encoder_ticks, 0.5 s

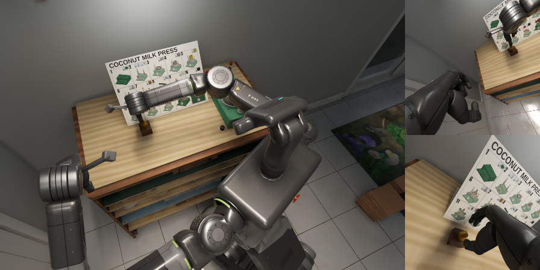R joints 104 -7 -104 58 72 -89 99, 591 48 124, 0 0 -100, 82 -57 0, 41, tips 15 19 124, 24 75 126, 7 75 125, -10 40 66, -21 39 60. L joints 117 80 -70 112 97 -96 24, 374 370 320, -1 0 -100, -98 18 1, 21, tips 17 -22 107, 17 -72 108, 6 -43 74, -10 -40 66, -22 -39 60. Torso joints 295. Base. Camera -56 354 977, 37 -41 -83, -73 -69 1
3236,1972,864,2707,2868,1038,3179,41,15,19,124,24,75,126,7,75,125,-10,40,66,-21,39,60,3375,2953,1257,3322,3147,960,2324,21,17,-22,107,17,-72,108,6,-43,74,-10,-40,66,-22,-39,60,295,0,0,2048

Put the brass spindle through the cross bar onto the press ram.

3172,1988,917,2740,2781,1015,3191,41,15,19,124,24,75,126,7,75,125,-10,40,65,-21,39,60,3375,2953,1257,3321,3147,960,2323,21,17,-22,107,17,-72,108,6,-43,74,-10,-40,66,-21,-39,60,295,0,0,2048
